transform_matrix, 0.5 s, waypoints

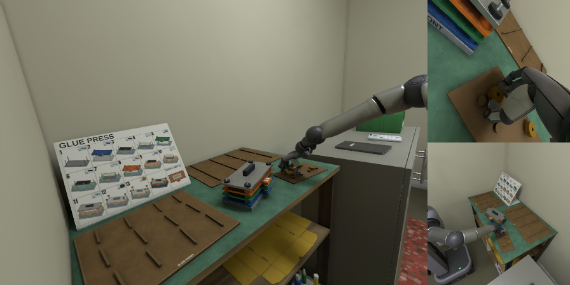R 568 -273 10, 0 0 -100, 100 9 0, 15, tips 14 19 90, 14 56 91, 5 37 62, -8 34 55. Base. Camera 155 427 366, 77 -59 -24, -62 -78 -10
matrix: -0.090 0.996 -0.004 0.568 0.996 0.090 0.003 -0.273 0.004 -0.004 -1.000 0.010; gripper: 0.015; thumb: 0.014 0.019 0.090; index: 0.014 0.056 0.091; middle: 0.005 0.037 0.062; ring: -0.008 0.034 0.055
base: 0.000 0.000 0.000

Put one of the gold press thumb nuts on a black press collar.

matrix: -0.185 0.983 -0.009 0.573 0.983 0.185 -0.002 -0.240 0.000 -0.010 -1.000 0.068; gripper: 0.000; thumb: 0.014 0.025 0.089; index: 0.015 0.051 0.090; middle: 0.005 0.037 0.056; ring: -0.008 0.034 0.050
